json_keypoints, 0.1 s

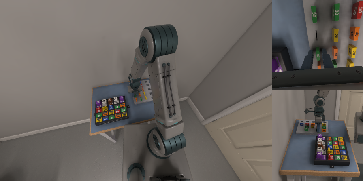R 437 137 34, 0 1 -100, 19 -98 0, 23. Camera -3 147 710, 59 -3 -81, -5 -100 0
{"arm": {"points": [437.1, 136.9, 154.2, 433.4, 158.5, 34.3, 441.4, 116.5, 34.1]}}

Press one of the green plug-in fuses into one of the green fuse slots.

{"arm": {"points": [437.0, 136.0, 155.1, 435.5, 146.4, 35.1, 439.3, 126.8, 35.0]}}
